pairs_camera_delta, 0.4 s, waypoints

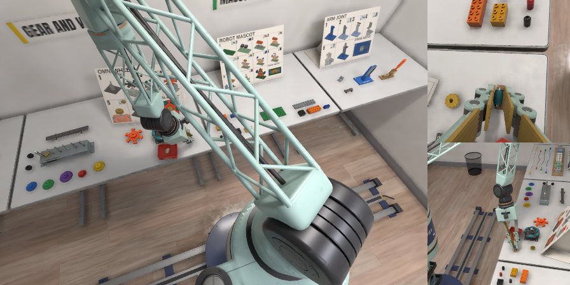R -128 -27 1028, 23 17 96, 31 92 -24, 16. Camera 919, 0 -50 -87

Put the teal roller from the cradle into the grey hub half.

position x=-35 y=-20 z=-29 rotation rx=+0.5 ry=-6.2 rz=-5.4 grip=-4
